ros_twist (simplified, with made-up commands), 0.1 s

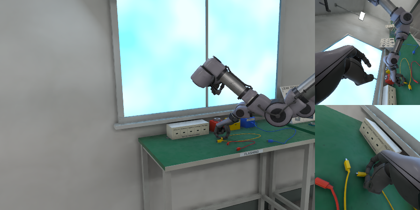R 596 -255 -2, 6 6 -100, 99 -11 5, 0, tips 15 37 108, 21 52 109, 5 44 66, -12 41 58, -27 39 53. L 555 21 339, 23 -68 -69, 45 70 -55, 11, tips 15 -28 125, 22 -65 126, 5 -43 74, -11 -40 66, -27 -37 60. Base. Camera 244 1328 555, 43 -88 -21, -90 -43 -4

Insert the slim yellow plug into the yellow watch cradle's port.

right_twist: {linear: {x: 0.000, y: 0.000, z: 0.000}, angular: {x: 0.00, y: 0.00, z: 0.00}}
right_gripper: {position: 0.000}
right_thumb: {thumb_x: 0.000, thumb_y: 0.000, thumb_z: 0.000}
right_index: {index_x: 0.000, index_y: 0.000, index_z: 0.000}
right_middle: {middle_x: 0.000, middle_y: 0.000, middle_z: 0.000}
right_ring: {ring_x: 0.000, ring_y: 0.000, ring_z: 0.000}
right_little: {little_x: 0.000, little_y: 0.000, little_z: 0.000}
left_twist: {linear: {x: 0.000, y: 0.000, z: 0.000}, angular: {x: 0.00, y: 0.00, z: 0.00}}
left_gripper: {position: 0.011}
left_thumb: {thumb_x: 0.000, thumb_y: 0.000, thumb_z: 0.000}
left_index: {index_x: 0.000, index_y: 0.000, index_z: 0.000}
left_middle: {middle_x: 0.000, middle_y: 0.000, middle_z: 0.000}
left_ring: {ring_x: 0.000, ring_y: 0.000, ring_z: 0.000}
left_little: {little_x: 0.000, little_y: 0.000, little_z: 0.000}
cmd_vel: {linear: {x: 0.000, y: 0.000}, angular: {z: 0.00}}
